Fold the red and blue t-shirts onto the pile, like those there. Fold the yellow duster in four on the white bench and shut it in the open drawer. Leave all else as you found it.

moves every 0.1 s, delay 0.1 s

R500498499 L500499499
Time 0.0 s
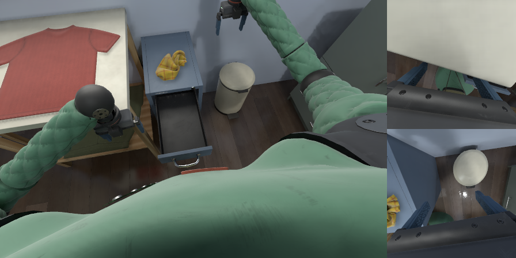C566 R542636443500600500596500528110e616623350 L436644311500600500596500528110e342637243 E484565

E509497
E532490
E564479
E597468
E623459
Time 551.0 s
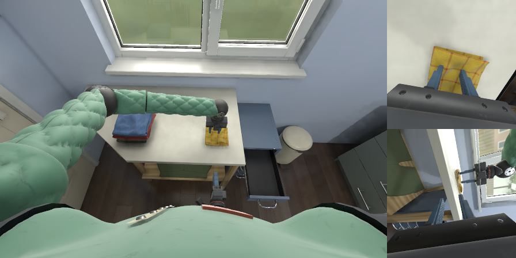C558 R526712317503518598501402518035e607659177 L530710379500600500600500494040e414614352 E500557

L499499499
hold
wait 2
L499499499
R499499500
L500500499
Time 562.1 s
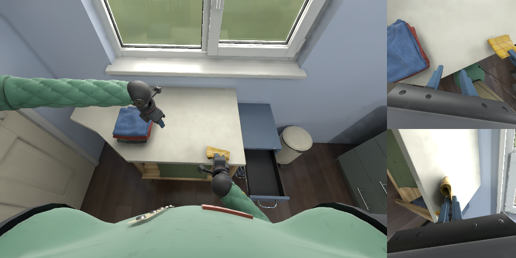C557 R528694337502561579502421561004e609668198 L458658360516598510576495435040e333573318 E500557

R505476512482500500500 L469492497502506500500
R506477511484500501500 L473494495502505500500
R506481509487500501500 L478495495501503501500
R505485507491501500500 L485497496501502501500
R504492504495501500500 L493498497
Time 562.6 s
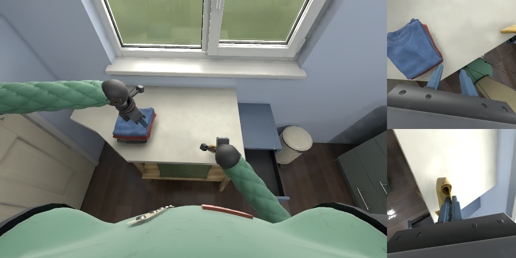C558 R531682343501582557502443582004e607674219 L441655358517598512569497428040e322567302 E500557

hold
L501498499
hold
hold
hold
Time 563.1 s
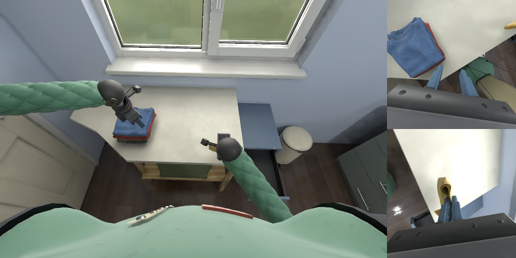C558 R531680344502585553503447585004e606674222 L439654358516598512568498427040e321567299 E500557

R501499499 L502499499
R502500499 L503499499
hold
R502499499
hold
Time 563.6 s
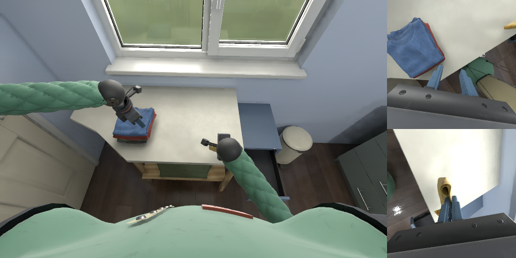C558 R532680344502585553503447584004e606674222 L439655358516598512568498427040e321567300 E500557

hold
hold
R512496500499500500500
R525493502498500500500
R536492504498500500500
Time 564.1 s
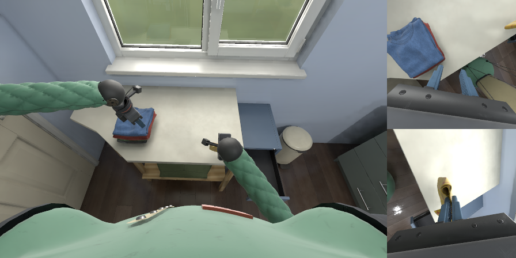C558 R534680344502585553503447585004e608674222 L439655358516598512568498427040e321567300 E500557

R544492505498500500500
R547494505497500500500e531487500
R547496505497500500500e528486499
R545497505498500500500e528485499
R544498505498500500500e527484500
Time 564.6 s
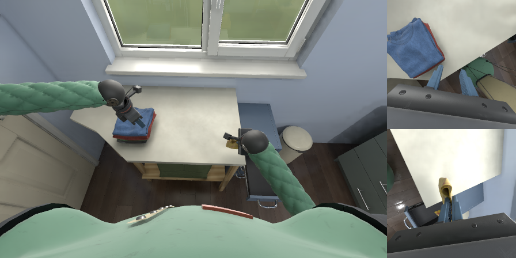C558 R556677347501587549503451587004e624666221 L439655358516598512568498427040e320567300 E500557

R546501505498500500500
R546504505498501500500
R547509506e524482494
R549516506499500500500e522482491
R547520505499500500500e520483491
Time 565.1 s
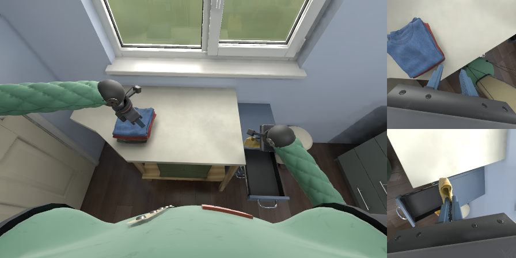C558 R581679351501589546503454589004e639656217 L439655358516598512568498427040e320567299 E500557

R543523504e516486494
R538526505499500499500e511490496
R532529504e506494499
R524531504e501499499
R518534503e497503500
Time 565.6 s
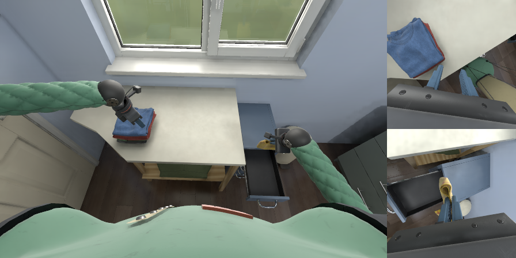C557 R603693354502590544503456590004e647648212 L439655358516598512568498427040e320567300 E500557

R515539502e493506500
R513543502501500500500e491508501
R510546502e489510502
R507547501501500500500e486512504
R505545501502500500500e484513503
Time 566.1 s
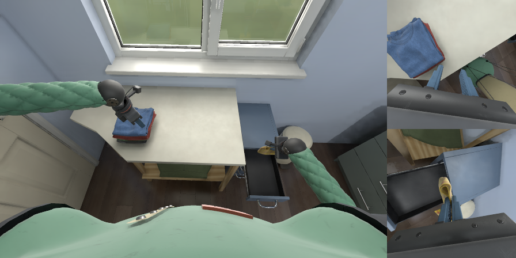C558 R611719356501589545503455589004e642652211 L439654358516598512568498427040e320567300 E500557

R503543501503500500500e484513503
R502541500503500500500e484513504
R501534500e485512505
R500528499502500500500e488510505
R501520499e491507504 Le501497503
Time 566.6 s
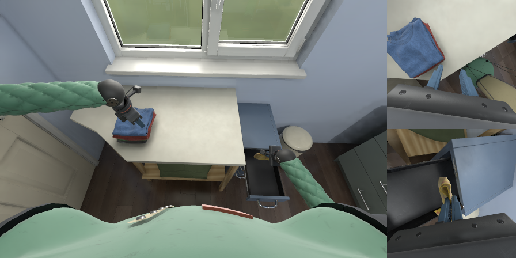C558 R613740357501588548503452588004e635657211 L439654358516598512568498427040e320567300 E500557

R500510499e494504504
Re498502504
hold
hold
hold
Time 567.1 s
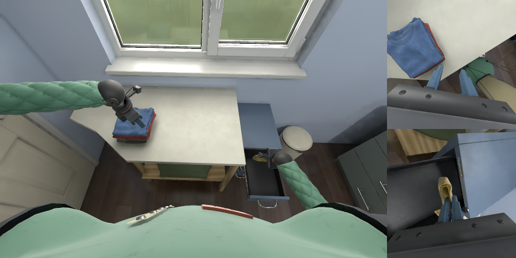C558 R613746357501587549503451587004e633659212 L439655358516598512568498427040e320566300 E500557

hold
hold
hold
hold
R499512491507500499500
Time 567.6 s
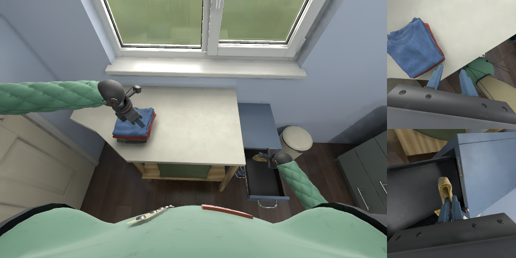C558 R613746357501587549503451587004e633659212 L439654358516598512568498427040e320566300 E500557

R498524483513501499500
R498528476515501499500
R498525475514500499500
R499525473513500499500
R498523474511500500500
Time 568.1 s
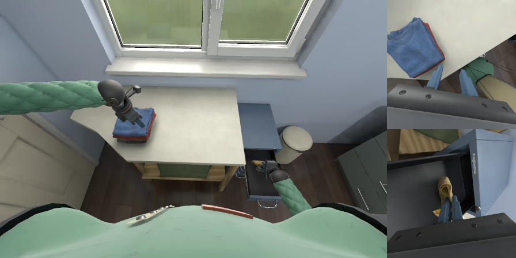C557 R612758347503574567502432574004e623662199 L439654358516598512568498427040e320566300 E500557

R499513484507500500500
R500504495
R500501499
hold
hold
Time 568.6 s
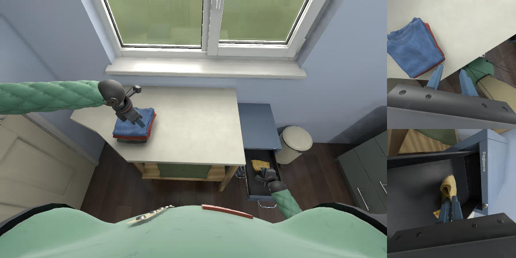C557 R611764341503568573502427568004e615663192 L439655358516598512568498427040e320566300 E500557

hold
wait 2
R494509497
R488518494
R482517493
R481511494
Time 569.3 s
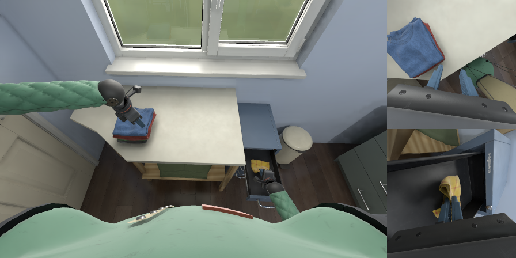C557 R609768340503568573502427568004e611665193 L439655358516598512568498427040e320566300 E500557

R487505496
hold
hold
hold
hold
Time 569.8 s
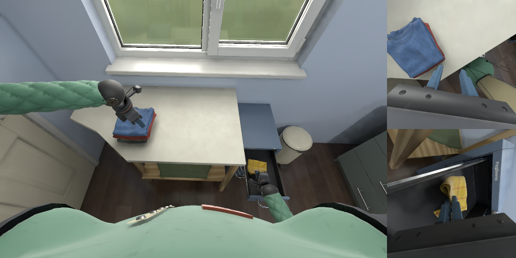C557 R604771339503568573502427568004e606667192 L439655358516598512568498427040e321566301 E500557

hold
hold
hold
hold
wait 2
R500502499499500501500
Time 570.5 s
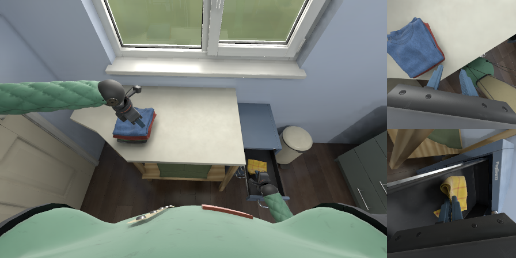C557 R603771339503568573502427568004e606667192 L439655358516598512568498427040e321566300 E500557

R499504499497500501500e503501506
R500505499496500500500e502502507
R500505499496500500500e504501508
R500505499497499500500e505501508
R499505500497499501500e504501508
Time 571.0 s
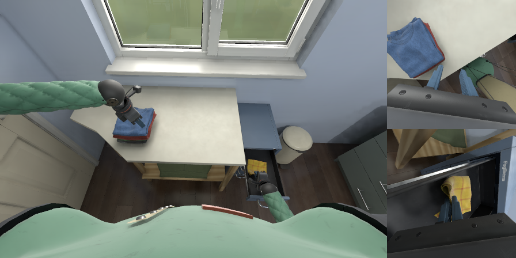C557 R603774338502572569503431572004e607667194 L439655358516598512568498427040e321566300 E500557

R499506499496500501500e505501508
R499504499497500500500e504501507
R500502499e502501505
Re501500503
hold
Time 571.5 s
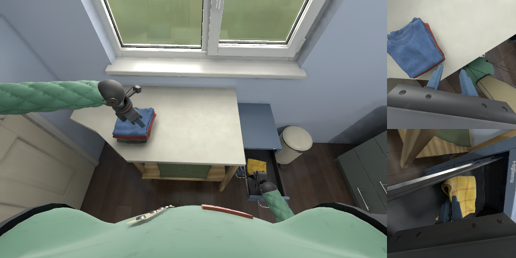C557 R602776338502575566502434575004e609667196 L439655358516598512568498427040e320566300 E500557

hold
R504487501501498500500
R509476503503495500500
R520485503505491500500
R526498503506490501500
R509507501503496501500
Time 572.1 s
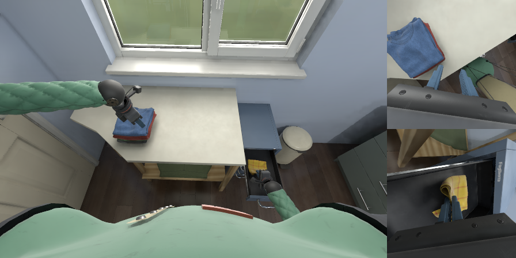C557 R607770339497573569496431573004e621662197 L439655358516598512568498427040e321566301 E500557

R487511498499503500500
R479511497497506500500
R484508497497505499500
R492505498
R498502499500501500500
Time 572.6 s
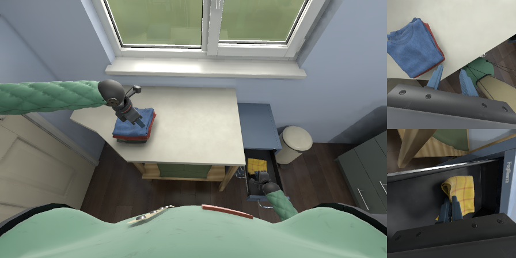C557 R603776339498573568498432573004e614666198 L439655358516598512568498427040e321566300 E500557

hold
hold
R501499499
hold
hold
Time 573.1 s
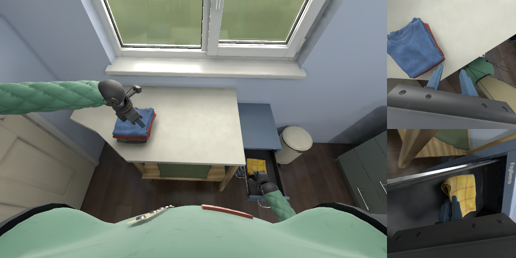C557 R603776339499573568499432573004e613666197 L439655358516598512568498427040e320566300 E500557

hold
R500498501500500500514
R500497500499500500510
R501493493493500500500
R501488485486500500500e521490500
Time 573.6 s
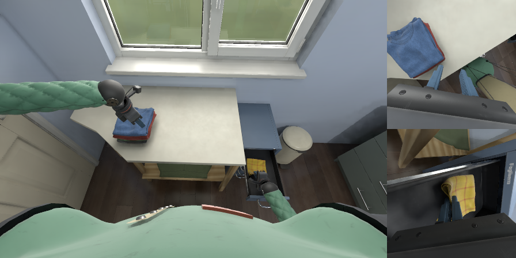C557 R603776339499574568499432574007e614666197 L439655358516598512568498427040e321566300 E500557

R500480480483500500500
R499473478482499500500
R501463481485499500500
R503458486489500500500e526483497
R503463490493500500500e519486496
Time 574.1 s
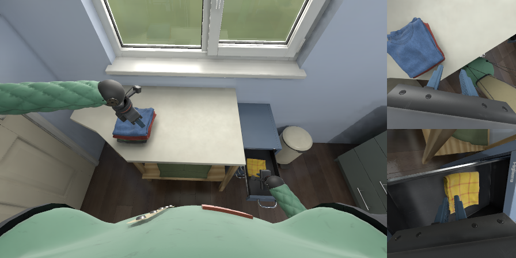C557 R603763330499590544498456590014e628657195 L439655358516598512568498427040e320566300 E500557

R504472494496500500500e515490499
R502484496
hold
hold
hold
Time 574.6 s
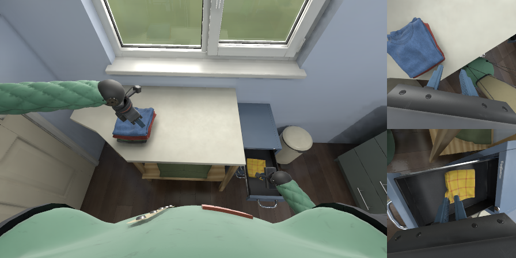C557 R604751327499593537499463593014e634652193 L439654358516598512568498427040e320566300 E500557

R502494490503500500497
R503488478506501500494
R504486467509502500500
R505487460512502500500e484482448
R506491456514502500500e475481443
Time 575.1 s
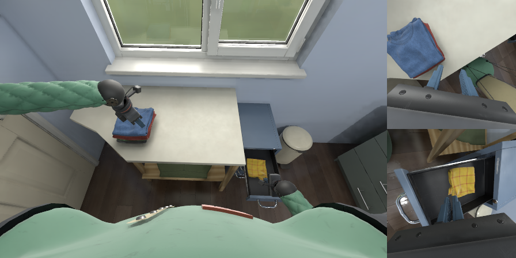C557 R605746316500588547500453588007e634647182 L439654358516598512568498427040e320566300 E500557

R505497457515502500500e470483447
R505502460514501499500e468486454
R505504464512501499493e466489461
R504505471510501500500
R503505478508501500500
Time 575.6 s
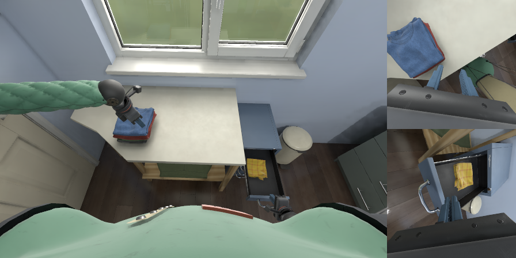C557 R608747294502574568502432574000e616637152 L439655359516598512568498427040e321566301 E500557

R502503488505500500500
R500501495502500500500
hold
hold
R501499500
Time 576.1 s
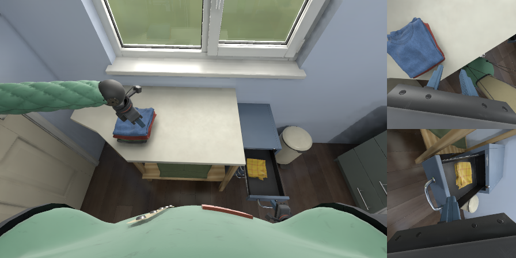C557 R608748291502571571502429571000e612636150 L439655359516598512568498427040e321566301 E500557

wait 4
R501500500
hold
hold
hold
R500512496504500500500
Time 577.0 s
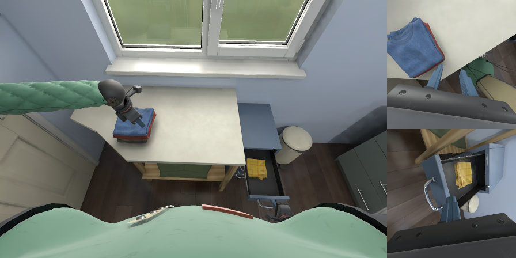C557 R609748291502571571502429571000e612637150 L439655359516598512568498427040e321566301 E500557

R499524493507500500500
R499527494508500500500
R500527498508500499500
R501526505507501499500
R501524510506501500500
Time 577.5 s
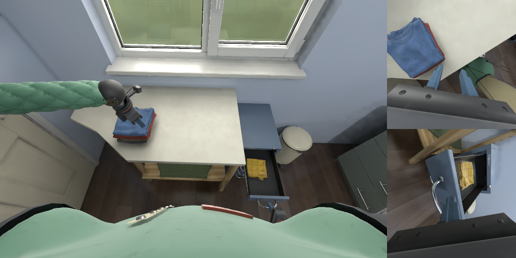C557 R608761290503561579502421561000e602643152 L439655359516598512568498427040e321566301 E500557

R501515509
R501504502501500500500
hold
hold
hold
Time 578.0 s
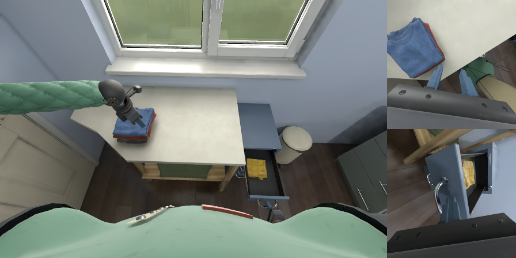C557 R608766292503557582502418557000e597649156 L439655359516598512568498427040e321566301 E500557

hold
R501500501
R501500504
R501500505
R501500505
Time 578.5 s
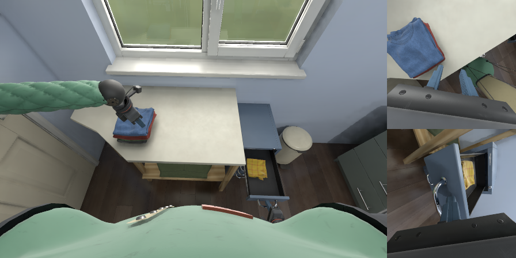C557 R609766294503557582502418557000e598650156 L439655359516598512568498427040e321566301 E500557

R501500505
R500499505
R500499506
R500499507
R500499507
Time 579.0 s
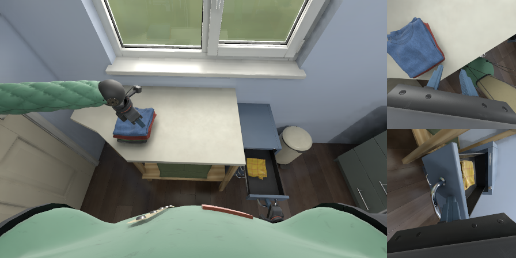C557 R609766297503558582502418558000e598651158 L439655359516598512568498427040e321566301 E500557

R500499506
R500500506
R500500506
R500500506
R500500506
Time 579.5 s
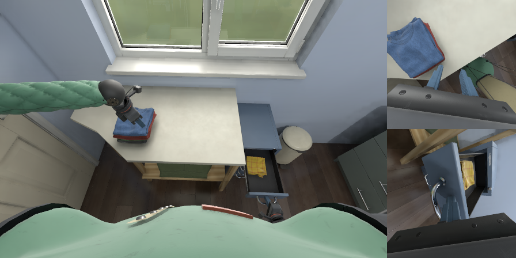C557 R609766300503558582502418558000e599652160 L439655359516598512568498427040e321566301 E500557

hold
hold
hold
hold
R501499512
R501499525
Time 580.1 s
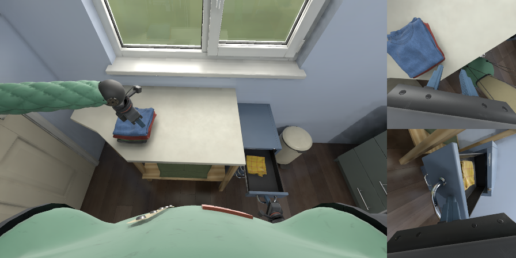C557 R609766302503558582502418558000e600653162 L439655359516598512568498427040e321566301 E500557

R501499537499499500500
R501499545
R502499549499500501500
R502499549
R502498548499500500500
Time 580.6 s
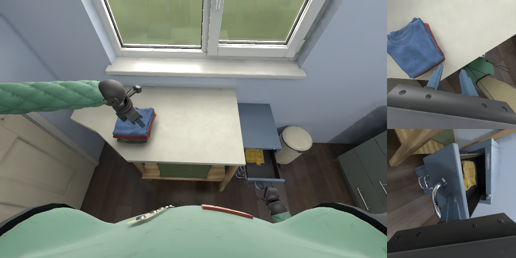C557 R609767323503559580502420559000e605659175 L439655359516598512568498427040e321566301 E500557

R502498547
R502498547500499500500e509513540
R502498547
R501498544499500500500
R501498540
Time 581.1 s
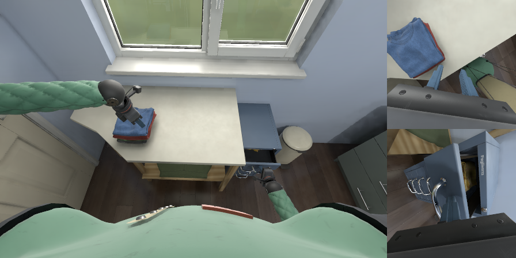C557 R610767349502561579502421561000e610667196 L439655358516598512568498427040e320566301 E500557

R501498531
R502498522
R501498511
hold
R500498499500500501500
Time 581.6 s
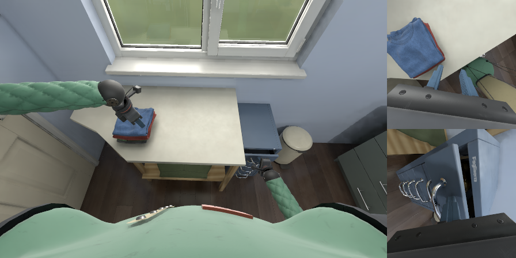C558 R610766361502562579502421562000e612669208 L439655358516598512568498427040e320566300 E500557

hold
R501500500500500500500
R501500500
hold
R501499502
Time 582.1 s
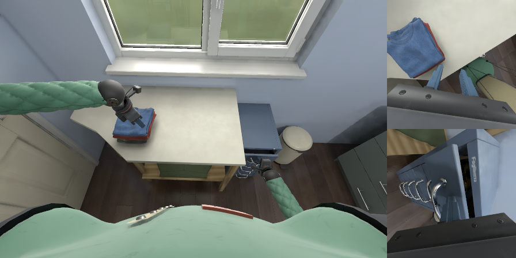C557 R610766361502562579502421562000e613669209 L439655358516598512568498427040e320566300 E500557

R501499503
R501499505
R501499505
R501499506
R501499505
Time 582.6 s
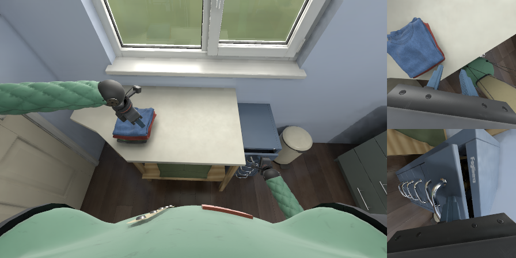C557 R610766363502562579502421562000e613669210 L439655358516598512568498427040e320566300 E500557

R501499505
R502499505
R502499505
R502499504
R501499504
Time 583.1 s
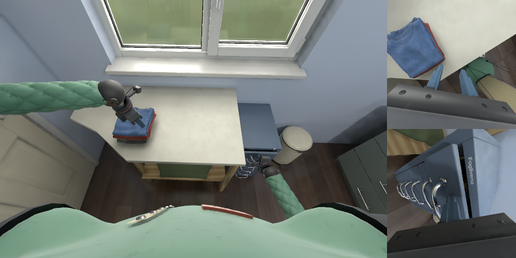C557 R611766366502562579502421562000e614670213 L439655358516598512568498427040e320566300 E500557

R502499505
R502499506
R502500505
R502500505
R502499505
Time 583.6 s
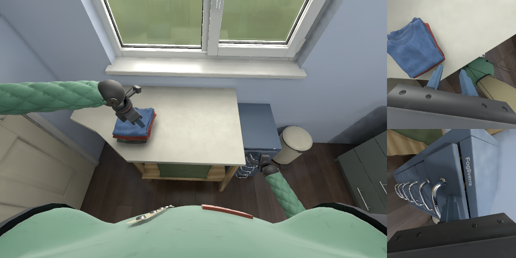C557 R611766368502562579502421562000e614670215 L439655358516598512568498427040e320566300 E500557

R501499504
R501499504
R501499504
R501499504
R501499504
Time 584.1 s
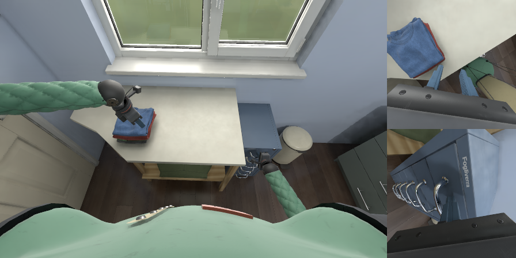C558 R611766371502562579502421562000e614670218 L439655358516598512568498427040e320566300 E500557

R501499504
R501499503
R500499502
hold
R501499502
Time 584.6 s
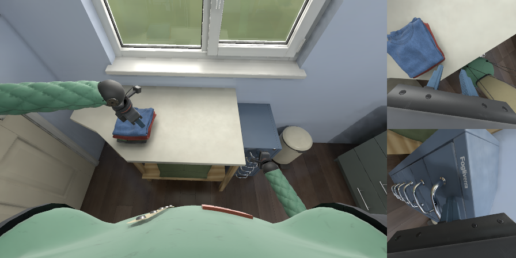C558 R611766373502562579502421562000e615671220 L439655358516598512568498427040e320566300 E500557

hold
hold
R500493493500501499500
R499486482499501499514
R499479471498500500507
R499472466497500500515e512488466
